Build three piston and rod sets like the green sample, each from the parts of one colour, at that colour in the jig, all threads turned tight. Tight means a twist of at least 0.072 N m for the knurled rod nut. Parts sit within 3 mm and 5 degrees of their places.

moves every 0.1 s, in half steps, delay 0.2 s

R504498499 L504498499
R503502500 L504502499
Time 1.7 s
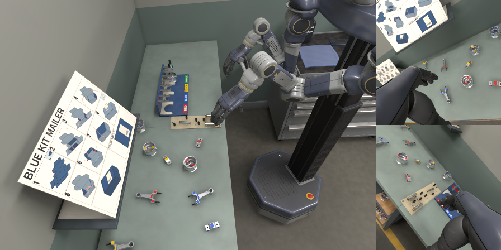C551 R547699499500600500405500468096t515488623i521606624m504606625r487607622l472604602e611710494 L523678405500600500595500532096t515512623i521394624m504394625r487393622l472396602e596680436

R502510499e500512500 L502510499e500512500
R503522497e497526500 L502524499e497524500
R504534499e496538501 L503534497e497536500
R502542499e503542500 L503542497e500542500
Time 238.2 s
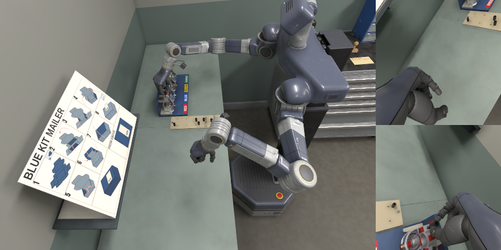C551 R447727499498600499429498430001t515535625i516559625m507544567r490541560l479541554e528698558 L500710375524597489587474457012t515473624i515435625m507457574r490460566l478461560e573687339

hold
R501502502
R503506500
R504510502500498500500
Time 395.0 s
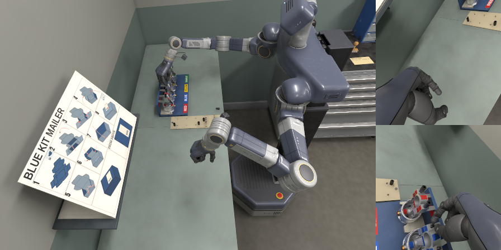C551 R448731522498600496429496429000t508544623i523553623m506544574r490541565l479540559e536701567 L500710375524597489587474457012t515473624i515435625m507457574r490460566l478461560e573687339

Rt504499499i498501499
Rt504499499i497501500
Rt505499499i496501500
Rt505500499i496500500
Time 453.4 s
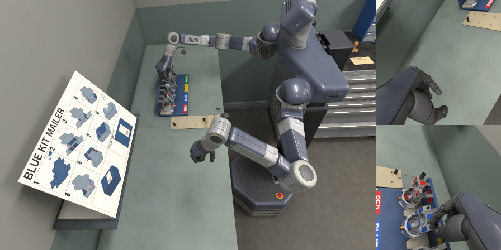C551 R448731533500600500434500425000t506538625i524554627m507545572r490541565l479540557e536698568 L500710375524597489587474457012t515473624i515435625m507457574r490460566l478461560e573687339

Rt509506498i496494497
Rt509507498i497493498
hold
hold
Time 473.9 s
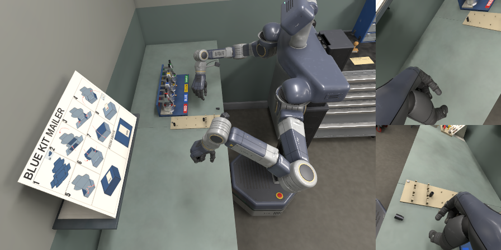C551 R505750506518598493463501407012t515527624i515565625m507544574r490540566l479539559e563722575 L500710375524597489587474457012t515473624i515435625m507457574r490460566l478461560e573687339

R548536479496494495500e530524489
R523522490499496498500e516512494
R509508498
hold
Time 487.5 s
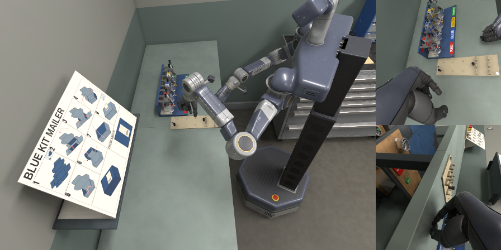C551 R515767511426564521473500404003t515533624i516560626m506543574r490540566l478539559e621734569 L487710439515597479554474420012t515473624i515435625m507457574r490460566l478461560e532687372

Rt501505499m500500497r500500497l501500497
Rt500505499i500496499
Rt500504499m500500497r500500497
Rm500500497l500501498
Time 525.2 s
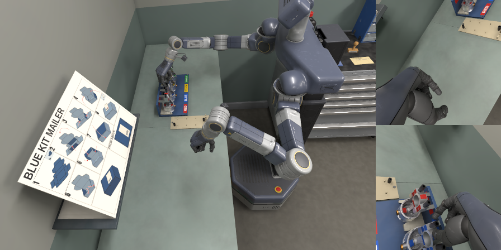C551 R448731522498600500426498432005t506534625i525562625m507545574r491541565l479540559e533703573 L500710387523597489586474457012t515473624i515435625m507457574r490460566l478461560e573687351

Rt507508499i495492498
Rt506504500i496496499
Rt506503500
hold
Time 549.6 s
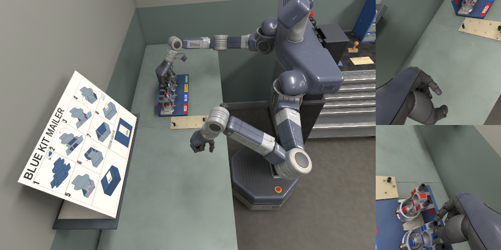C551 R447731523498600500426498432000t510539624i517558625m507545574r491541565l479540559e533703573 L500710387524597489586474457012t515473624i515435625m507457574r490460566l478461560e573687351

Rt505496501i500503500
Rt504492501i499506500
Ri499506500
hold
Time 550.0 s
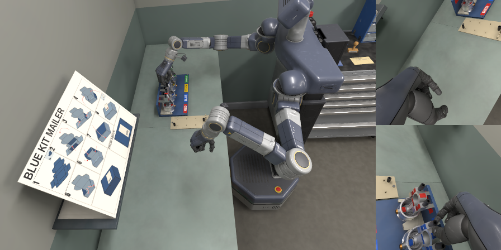C551 R447731523498600500426498432001t513537624i516560625m507545574r491541565l479540559e533703574 L500710387523597489586474457012t515473624i515435625m507457574r490460566l478461560e573687351

Ri500502500
Ri501501500
Ri500499500
Rt500499500
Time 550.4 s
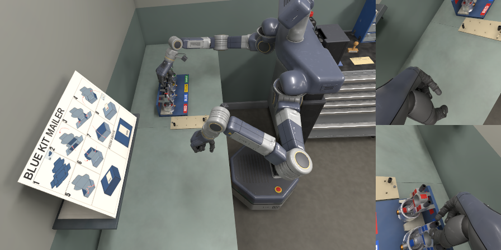C551 R448731522498600500426498432008t515531625i515565625m507545574r491541565l479540559e533703573 L500710387523597489586474457012t515473624i515435625m507457574r490460566l478461560e573687351

Rm500499500r500499501l500499501
Rt500499500
R503490500t500497500i500501500
R505468496
R507456475
R513460436500496500500i500501500e477476480
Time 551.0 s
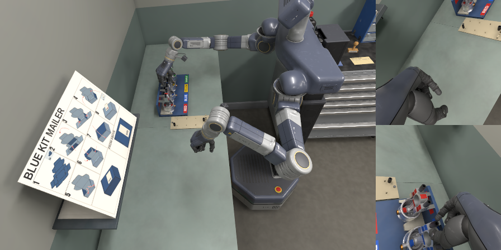C551 R448731522498600500426498432009t515530625i515564625m507544574r491540566l479539560e533702573 L500710387523597489586474457012t515473624i515435625m507457574r490460566l478461560e573687351

R519474403499494498500e471480467
R520492389499494498500e470490457
R519516394500494500500e474506451
R518544402500494500500e479518452
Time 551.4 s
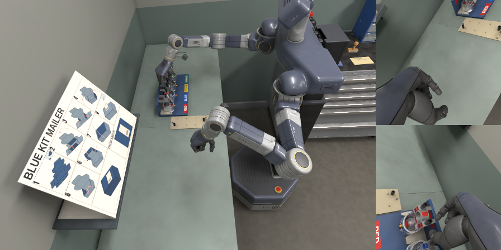C551 R450723509499600499428498431011t515528625i515565625m507544574r491540566l479539560e529698570 L500710387523597489586474457012t515473624i515435625m507457574r490460566l478461560e573687351

R517568413500494500500e486526457
R515580423500494500500
R515586432
R514586434500496500500
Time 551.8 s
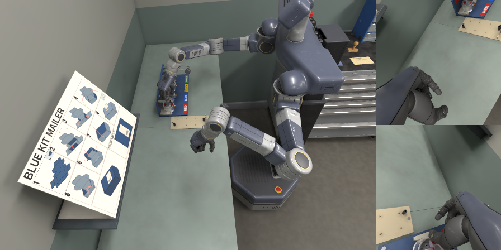C551 R453732487499600500431499427011t515528625i515565625m507544574r491540566l479539560e524701560 L500710387523597489586474457012t515473624i515435625m507457574r490460566l478461560e573687351

R512578444
R508562464500498500500
R505542485
R503518497
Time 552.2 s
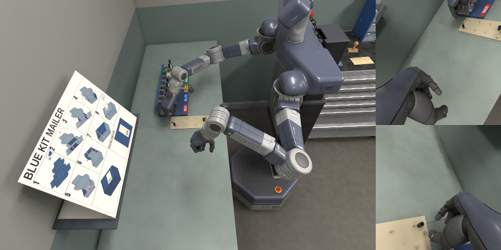C551 R456750473500600500434500425011t515528625i515565625m507544574r491540566l479539560e524709550 L500710387523597489586474457012t515473624i515435625m507457574r490460566l478461560e573687351

R503502503498500501500
R503498503
hold
hold
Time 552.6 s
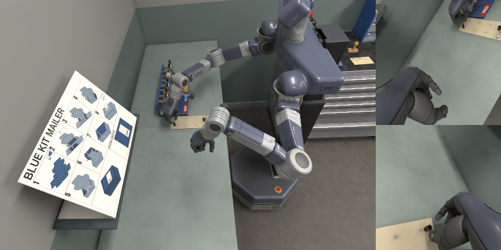C551 R456756470500600500434500425011t515528625i515565625m507544574r491540566l479539560e524712549 L500710387523597489586474457012t515473624i515435625m507457574r490460566l478461560e573687351

hold
R500496503
hold
hold
hold
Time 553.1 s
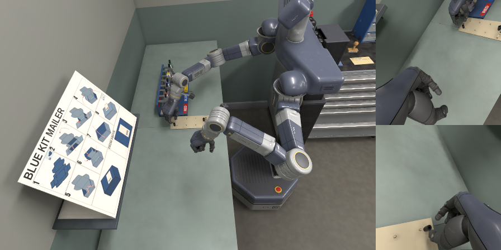C551 R456756470500600500434500425011t515528625i515565625m507544574r491540566l479539560e524712549 L500710387523597489586474457012t515473624i515435625m507457574r490460566l478461560e573687351

R505514503e500500500
R505530503500498500500
R504536505
R503532503500500500500
R501518502
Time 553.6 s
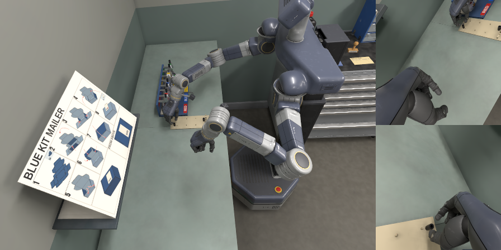C551 R456759471500600500434500425011t515528625i515565625m507544574r491540566l479539560e525712549 L500710387523597489586474457012t515473624i515435625m507457574r490460566l478461560e573687351

hold
hold
hold
Rt500506500i500495500
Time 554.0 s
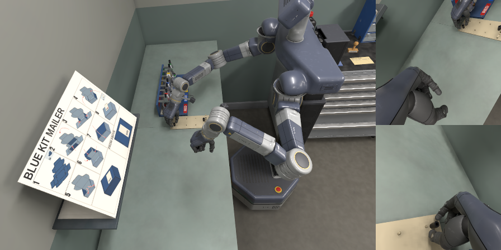C551 R456764471500600500434500425011t515528625i515565625m507544574r491540566l479539560e526714548 L500710387523597489586474457012t515473624i515435625m507457574r490460566l478461560e573687351

hold
Rt500506500i500495500
Rt500506500i501495500
Rt500506500i501495500
Rt500503499i500498499
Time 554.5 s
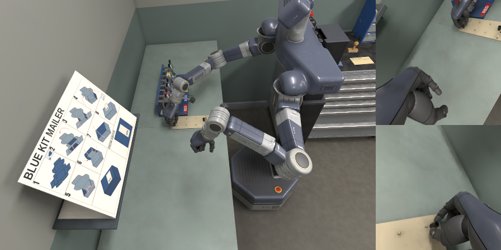C551 R456764471500600500434500425003t515534625i515560626m507544574r491540566l479539560e526714548 L500710387523597489586474457012t515473624i515435625m507457574r490460566l478461560e573687351

Rt501506497i501494497m500500498r499500498l500501498
Rm500500497r500500497l501500497
Rt500508498i501492498m500500497l501500497
Ri501493499m500500497r500500497l501501497
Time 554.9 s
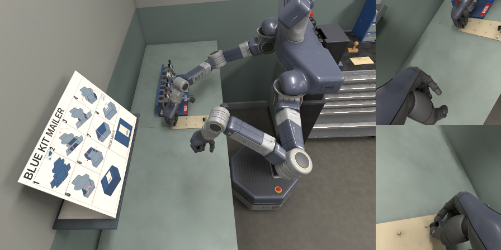C551 R456763471500600500434500425002t515535624i516559625m507544573r490540565l478539559e526714548 L500710387523597489586474457012t515473624i515435625m507457574r490460566l478461560e573687351

hold
Rt501507498m500500497r500500497l500501498
hold
R503486503
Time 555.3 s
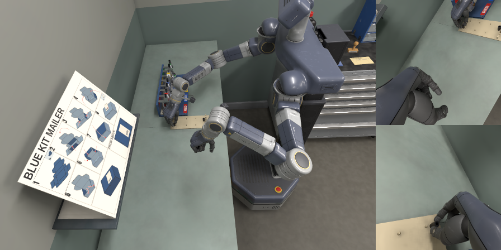C551 R456763471500600500434500425001t515536625i516559626m507544569r490540562l479540555e526714548 L500710387523597489586474457012t515473624i515435625m507457574r490460566l478461560e573687351

R503464503m500500498r499501499l500500499
R504440510
R508424527e494470527
R514416552500502500500e501468547
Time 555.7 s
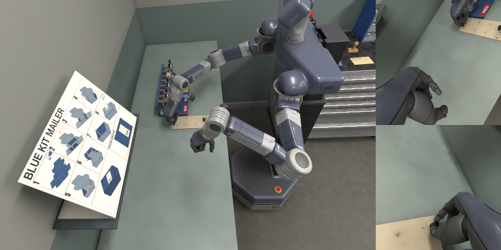C551 R456758471500600500434500424001t515535625i516559626m507544567r490540560l479540554e525713549 L500710387523597489586474457012t515473624i515435625m507457574r490460566l478461560e573687351

R519414576500504500500e511472562
R522414589e520476565
R521416594499502498500e523476562
R516422597499504498500e526476560
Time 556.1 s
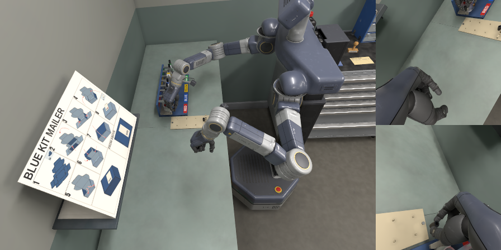C551 R459740484499600500433499426001t515535625i516559626m507544566r490541559l478540554e526707559 L500710387523597489586474457012t515473624i515435625m507457574r490460566l478461560e573687351

R510428603e527476556
R498440610500504500500e528476550
R487458615500504500500e528486542
R474478619498504501500e522490531
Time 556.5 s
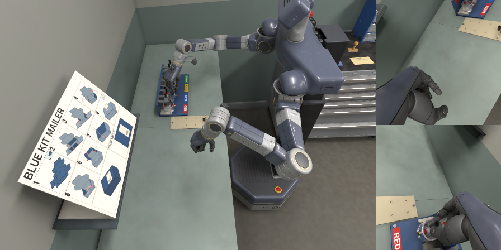C551 R462724505499600499431499427001t515535625i516559626m507544566r490541559l478540554e532702572 L500710387523597489586474457012t515473624i515435625m507457574r490460566l478461560e573687351

R462496618498504501500e516492521
R457508615500504500500e508490512
R457514606500504500500e501490504
R466522583e496496498
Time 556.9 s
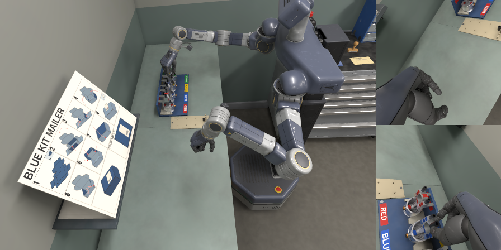C551 R455720531498600498429498430001t515535625i516559626m507544566r490541559l478540554e537700580 L500710387523597489586474457012t515473624i515435625m507457574r490460566l478461560e573687351

R481534546e500508497
R495532515
R501516504
hold
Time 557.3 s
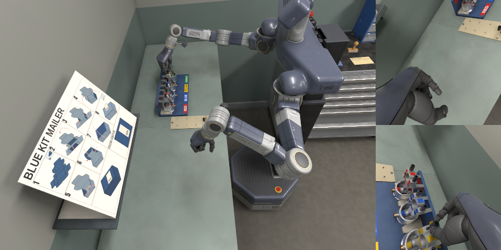C551 R448727546499600498428498431001t515535625i516559626m507544566r490541559l478540554e538699580 L500710387523597489586474457012t515473624i515435625m507457574r490460566l478461560e573687351

hold
R503498500500502500500
hold
hold
R504500499
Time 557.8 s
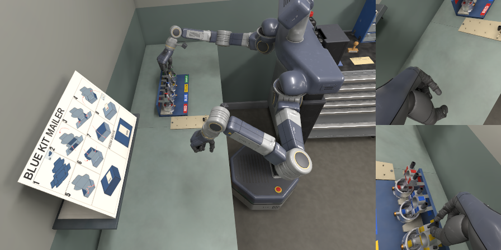C551 R448728546499600498427498431001t515535625i516559626m507544566r490541559l478540554e538700580 L500710387523597489586474457012t515473624i515435625m507457574r490460566l478461560e573687351

R504504499500498503500
R503508500
R503510500498500501500
R503510500
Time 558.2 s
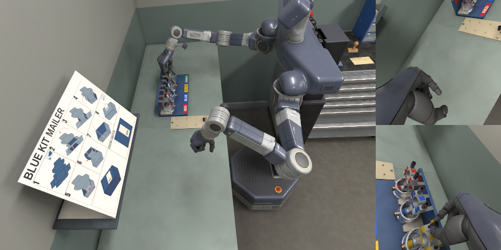C551 R449728546498600498428497431001t515535625i516559626m507544566r490541559l478540554e539701581 L500710387523597489586474457012t515473624i515435625m507457574r490460566l478461560e573687351

R503506500t502507498r500501499
hold
hold
hold
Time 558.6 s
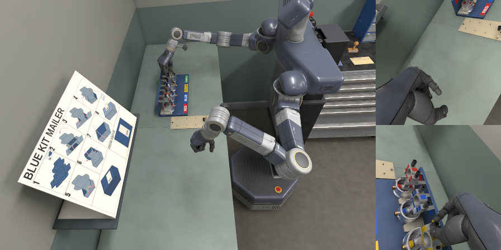C551 R449730546497600498428497431001t516535625i516559626m507544566r490541559l478540554e539702581 L500710387523597489586474457012t515473624i515435625m507457574r490460566l478461560e573687351

Rt501507498
Rt500500499i500500499m500500502r500500501l500500501
Rt500495500i500505500m500500503r500500502l500500502
Rt498496500i502505500m500500503r500499503l500500503
Rt493498500i506502500m500500503r500499503
Rt490502500i510498500l501499502
Rt490505500i510495500m500500502r500500502
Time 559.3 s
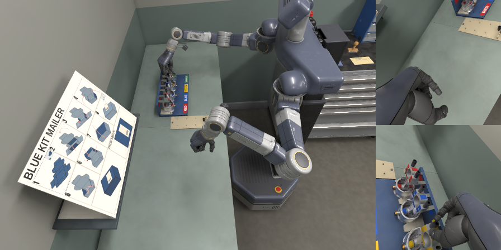C551 R449730546497600498428497431007t515531625i517563626m507544569r490541561l478540556e539702581 L500710387523597489586474457012t515473624i515435625m507457574r490460566l478461560e573687351

Rt494506500i505494500l501500501
Rt500507500i500493500m500500501l500500501
Rt505508500i496492499m500500501r500500501
Rt507508499i496492498l500500501
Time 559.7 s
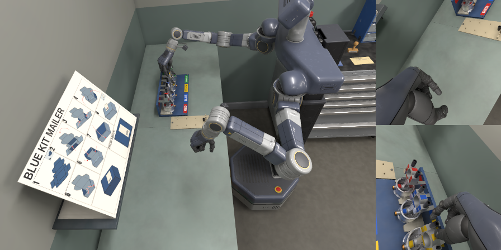C551 R449730546497600498428497431000t504536625i527558626m507544572r490541564l479539558e539702581 L500710387523597489586474457012t515473624i515435625m507457574r490460566l478461560e573687351

Rt506504500i496496499m500500501r500500501
Rt506503499
Rt507503499i497496498
Rt508504499i497496498
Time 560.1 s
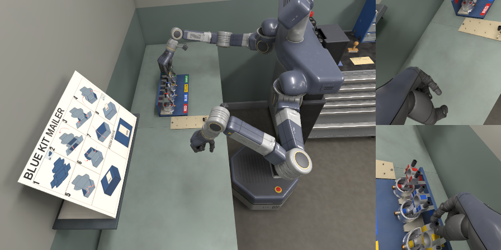C551 R449730546497600498428497431000t507539625i524556626m507544573r490541565l478539559e539702581 L500710387523597489586474457012t515473624i515435625m507457574r490460566l478461560e573687351

Ri496496498
Rt508505498i495495498m500500501r500500501
Rt508505498
Rt508506498i497494498
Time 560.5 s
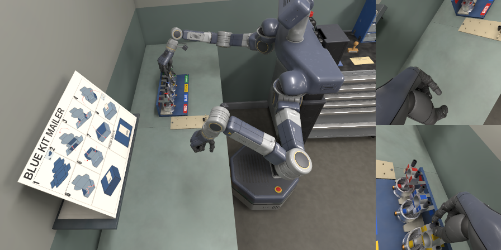C551 R449730546497600498428497431000t510537625i520558626m507544573r490541565l478540559e539702581 L500710387523597489586474457012t515473624i515435625m507457574r490460566l478461560e573687351

hold
Rt503499500i499502500l500500501
Rt502496500i500505500
Rt500496500
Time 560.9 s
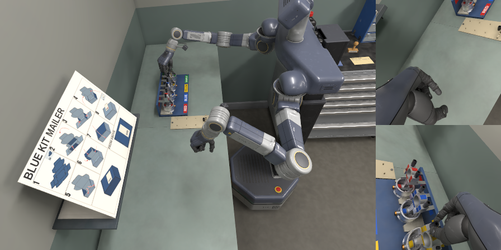C551 R449730546497600498428497431002t516535625i516559626m507544574r490541566l478540559e539702581 L500710387523597489586474457012t515473624i515435625m507457574r490460566l478461560e573687351

Rt495498500i504503500
Rt490501500i508499500
Rt488505500i511496500
Rt491506499i508494499
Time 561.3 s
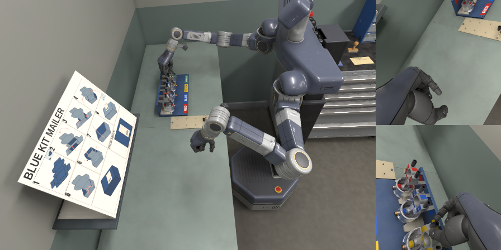C551 R449730546497600498428497431007t514531625i518563626m507544574r490541566l478540560e539702581 L500710387523597489586474457012t515473624i515435625m507457574r490460566l478461560e573687351

Rt498507499i503494499
Rt504508499i498493499
Rt507508499i496492499
Rt506504500i496495499
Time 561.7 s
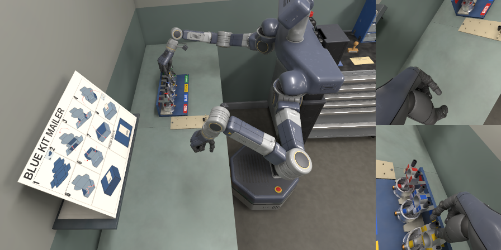C551 R449730546497600498428497431000t504538625i527557625m507544574r490541566l478540560e539702581 L500710387523597489586474457012t515473624i515435625m507457574r490460566l478461560e573687351

Rt506503500
Rt506503499i497496498
Rt507504499i497496498
Rt508504498i496496498
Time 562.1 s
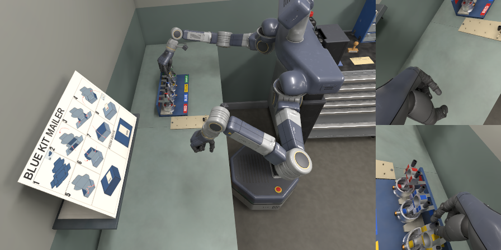C551 R449730546497600498428497431000t507539625i524555626m507544574r490541566l478540560e539702581 L500710387523597489586474457012t515473624i515435625m507457574r490460566l478461560e573687351

Rt509505498i496496498
Rt509505498i496495498
Rt508506498i497494498
hold
